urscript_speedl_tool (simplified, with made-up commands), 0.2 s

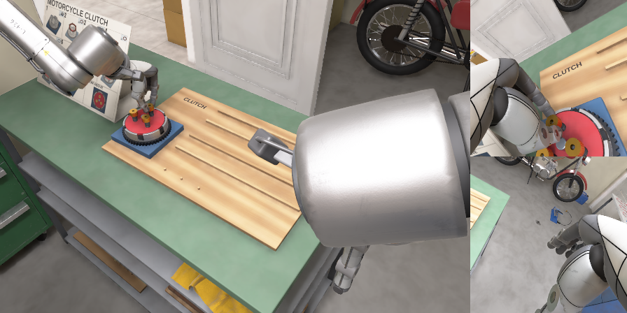R 144 355 219, 0 100 0, 76 0 65, 104, tips 9 -10 133, 25 112 135, 7 113 135, -11 113 131. L -228 564 755, -1 100 0, -37 -1 -93, 5, tips 16 -35 134, 17 -64 135, 7 -48 72, -11 -44 63. Camera 659, -1 71 71, 100 2 0

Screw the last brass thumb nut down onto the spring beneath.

right: speedl(in_tool([0.000, 0.000, 0.000, 0.00, 0.00, 0.00]), a=5)
right: rq_move(0)
right: set_thumb([0.000, 0.000, 0.000])
right: set_index([0.000, 0.000, 0.000])
right: set_middle([0.000, 0.000, 0.000])
right: set_ring([0.000, 0.000, 0.000])
left: speedl(in_tool([-0.002, 0.001, 0.002, 0.02, -0.03, 2.06]), a=5)
left: rq_move(255)
left: set_thumb([0.001, -0.006, -0.002])
left: set_index([0.000, 0.000, 0.000])
left: set_middle([0.000, -0.001, -0.013])
left: set_ring([0.000, -0.001, -0.007])
